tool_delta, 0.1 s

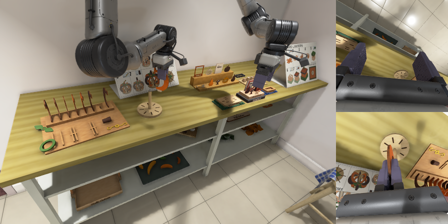R 0 338 739, 0 100 0, -46 0 -89, 4. L 386 275 622, 1 100 -6, -65 -4 -76, 94. Base. Camera 555, 4 59 81, 100 -7 0

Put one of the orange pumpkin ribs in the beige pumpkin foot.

R500500504501500500497
